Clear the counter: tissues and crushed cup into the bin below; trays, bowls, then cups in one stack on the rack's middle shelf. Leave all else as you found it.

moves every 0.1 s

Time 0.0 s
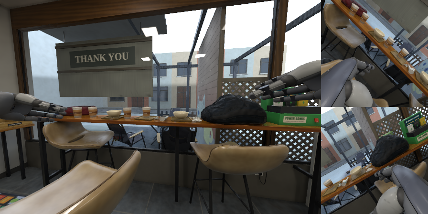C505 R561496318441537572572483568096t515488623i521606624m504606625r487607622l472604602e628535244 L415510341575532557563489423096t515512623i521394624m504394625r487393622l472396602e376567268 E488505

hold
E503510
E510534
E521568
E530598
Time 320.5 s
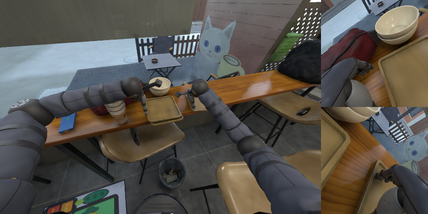C545 R549618379524597504493497600093t516493624i520597627m504606625r487607621l472603603e587600294 L476603357513599502530498405096t515512623i521394624m504393625r487394622l472396602e400562305 E500545

Ri501503498
Rt500499500i501506498
Rt499496500i501508497
Rt499496500i501509497
R501500500t499495498i501510496
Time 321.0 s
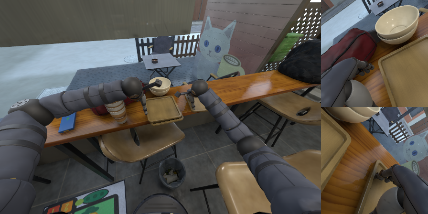C545 R549618379524597504493497600096t515490624i521600626m504606625r487607621l472603603e587600294 L476603357513599502530498405096t515512623i521394624m504393625r487394622l472396602e401562305 E500545

Rt500495498
Ri500505498
Ri500503499
hold
hold
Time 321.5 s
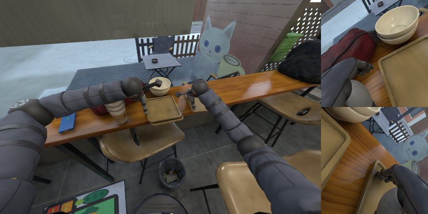C545 R549618379524597504493497600096t515486622i521604625m504606625r487607621l472603603e587600294 L476603357513599502531498405096t515512623i521394624m504393625r487394622l472396602e401562305 E500545

Rt500501500
Rt500501501
hold
R502495502
R505486506499501500500
R509477507
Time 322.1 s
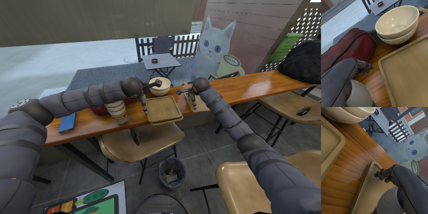C545 R551614381524597503493498600096t515487623i521604625m504606625r487607621l472603603e587599296 L476603357513599502531498405096t515512623i521394624m504393625r487394622l472396602e401562305 E500545

R511472505
R520476504500500503500
R534486505499500508500
R547495508498499512500
R555500509498499513500
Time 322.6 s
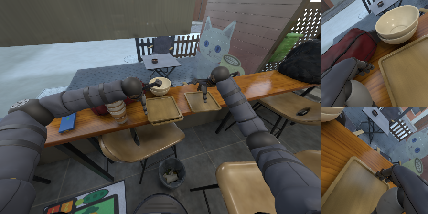C545 R567606384512599501493500600096t515488623i521604625m504606625r487607621l472603603e593594296 L476603357513599502530498405096t515512623i521394624m504393625r487394622l472396602e401562305 E500545

R557502510499500513500
R556503510499500513500
R556502509499499512500
R556502509499499512500
R544502507499500510500
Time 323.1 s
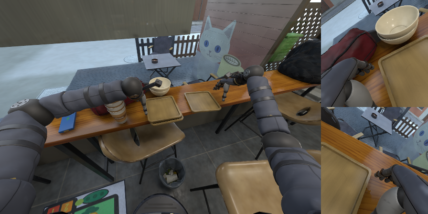C545 R596607389488599498492501600096t515488623i521604625m504606625r487607621l472603603e602589292 L476603357513599502530498405096t515512623i521394624m504393625r487394622l472396602e401562305 E500545

R521501504
R504500501
hold
hold
hold
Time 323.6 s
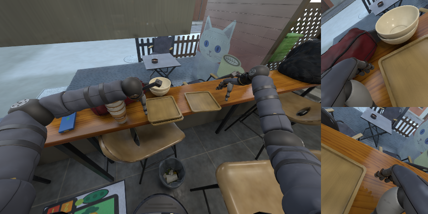C545 R599607390486599498492501600096t515488623i521604625m504606625r487607621l472603603e603587293 L476603357513599502530498405096t515512623i521394624m504393625r487394622l472396602e401562305 E500545

hold
hold
hold
L517493507500501500500
L534486514500502500500
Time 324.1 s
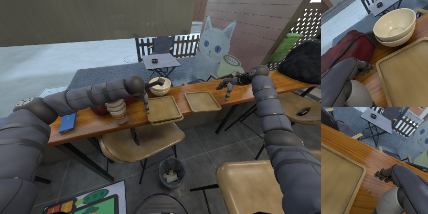C545 R599607390487599498492501600096t515488623i521604625m504606625r487607621l472603603e604587293 L481601359514599502529497404096t515512623i521394624m504393625r487394622l472396602e404562307 E500545

L544485518501503500500
L545489519501503501500e541492517
L544493518501503500500e540493514
L542496518501503500500e540494511
L542499518501503500500e542495509
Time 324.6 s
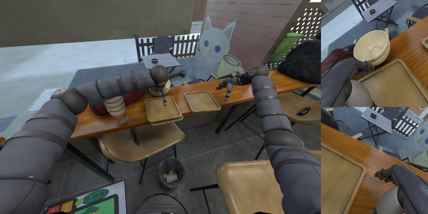C545 R599608390486599498492501600096t515488623i521604625m504606625r487607621l472603603e603587293 L504597369513599502524498403096t515512623i521394624m504393625r487394622l472396602e425559315 E500545

L544500518501503500500
L544503518501503500500
L543505518501503499500
L541511517501503499500e544496499
L539517516502503500500e544496496
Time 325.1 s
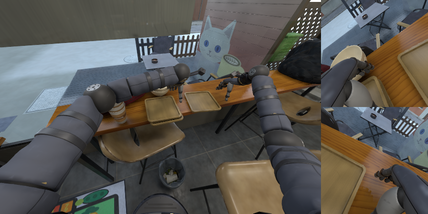C545 R599607390486599498492501600096t515488623i521604625m504606625r487607621l472603603e603587293 L527600378513599501518499402096t515512623i521394624m504393625r487394622l472396602e450557317 E500545

L537521516502503500500e545502493
L535523515501503499500
L521516509
L507506503
hold
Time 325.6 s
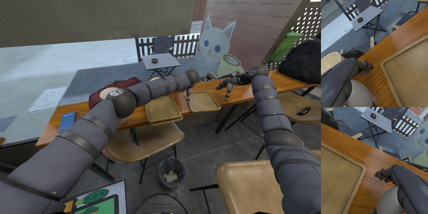C545 R599608390486599498492501600096t515488623i521604625m504606625r487607621l472603603e603587292 L539608383513599502515500401096t515512623i521394624m504393625r487394622l472396602e467559313 E500545

hold
hold
hold
hold
hold
